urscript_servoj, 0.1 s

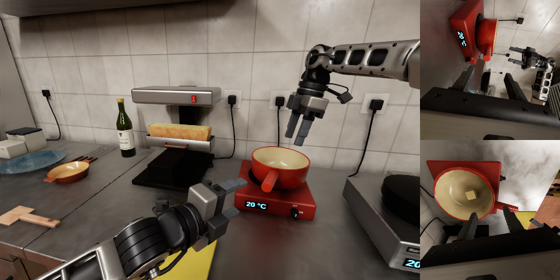R joints -23 127 13 63 -44 90 -73, 433 -512 1146, 10 16 -98, -86 52 0, 56. L joints 64 2 -78 98 -146 24 -65, 381 -269 1065, 21 -97 -13, -8 -14 99, 66. Torso joints 408. Camera 120 -47 1322, 81 -48 -34, -51 -86 0
servoj([-0.4018, 2.2102, 0.2270, 1.0933, -0.7620, 1.5769, -1.2750]) # right
rq_move(125) # right
servoj([1.1210, 0.0421, -1.3660, 1.7111, -2.5529, 0.4110, -1.1375]) # left
rq_move(101) # left
set_torso([0.408])

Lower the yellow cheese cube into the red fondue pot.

halt
